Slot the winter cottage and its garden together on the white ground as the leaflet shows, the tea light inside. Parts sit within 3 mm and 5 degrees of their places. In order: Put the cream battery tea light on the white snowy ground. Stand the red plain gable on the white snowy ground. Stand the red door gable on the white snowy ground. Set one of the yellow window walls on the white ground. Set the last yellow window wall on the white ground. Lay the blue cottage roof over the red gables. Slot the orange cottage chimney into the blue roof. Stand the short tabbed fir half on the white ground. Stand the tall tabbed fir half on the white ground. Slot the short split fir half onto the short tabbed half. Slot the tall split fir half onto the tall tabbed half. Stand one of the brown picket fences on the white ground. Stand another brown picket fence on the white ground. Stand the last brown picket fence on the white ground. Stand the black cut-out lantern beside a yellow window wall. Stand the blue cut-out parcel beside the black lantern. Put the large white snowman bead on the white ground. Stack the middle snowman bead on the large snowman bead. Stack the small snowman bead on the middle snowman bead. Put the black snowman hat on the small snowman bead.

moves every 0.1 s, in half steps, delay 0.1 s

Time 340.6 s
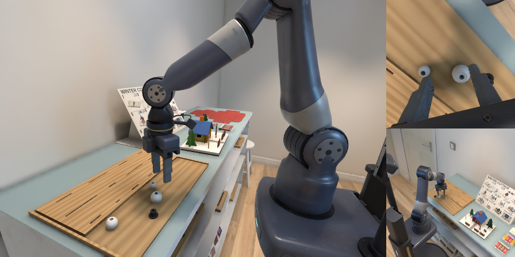C518 R478577361501600501563500422049e542463361

R492520483
R498510494
hold
hold
R501498502
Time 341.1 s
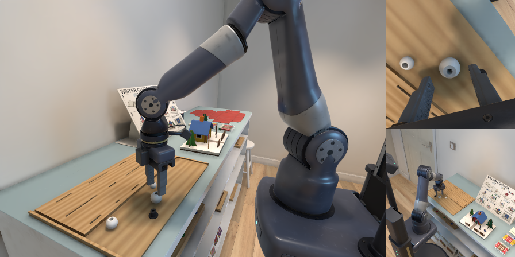C518 R476582356501600500565500424049e537465359

hold
hold
R502498503
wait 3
R500518503
R500536503
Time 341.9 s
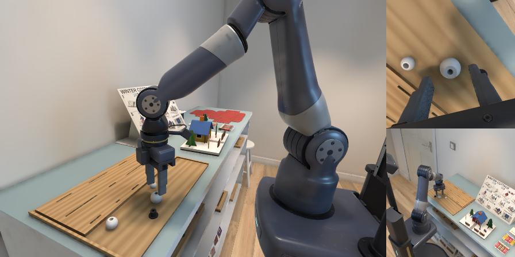C518 R476582357501600500565500424049e537465359

R501540502
R501532502
R501524502
R500514500500500500500
R503506500
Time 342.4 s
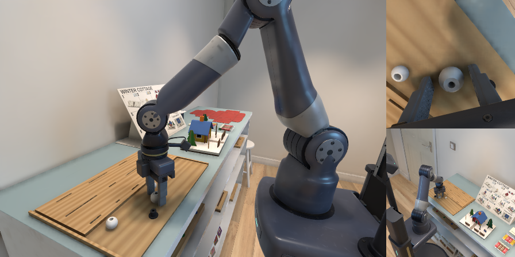C518 R476591357501600500565500424049e531468359

hold
R501498502
R500498500500500500460
R500498500500500500460
R501500502500500500460
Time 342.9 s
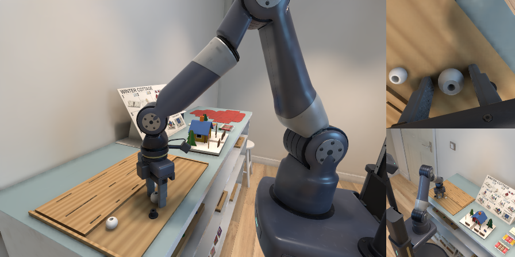C518 R476592357501600500565499424049e530468359

R501500502500500500463
hold
hold
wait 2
R501482502
R504464505
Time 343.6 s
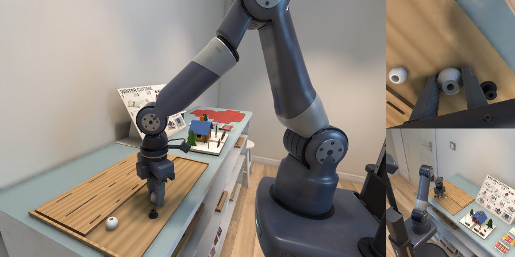C518 R476591357501600500565499424030e530468359

R511454517
R519452534
R527458557
R536464576500502500500
R545468589
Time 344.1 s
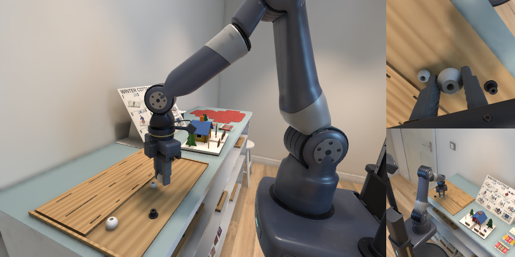C518 R480580366501600500565499424030e540463362

R547472595501502502500
R547476598
R548478600
R548480600502502499500
R548480600
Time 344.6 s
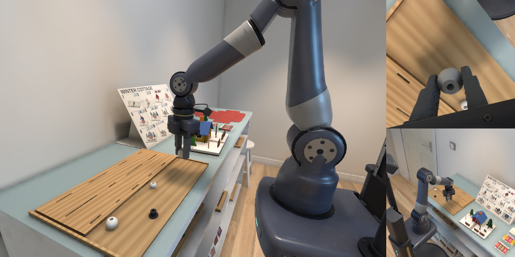C518 R492573389500600499564499423030e553459369

R548482600502502499500
R549484601
R549486601502502499500
R549490601
R547492598502502499500
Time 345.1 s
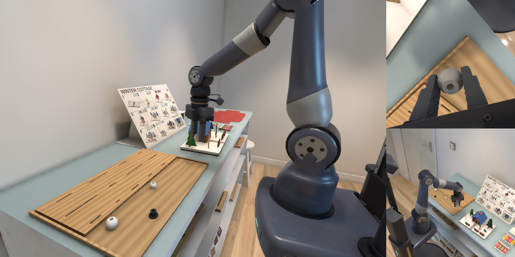C518 R507568418500600499562499422030e559459375

R546494594502502499500
R540498580502502499500
R532500567
R525506551
R518510536
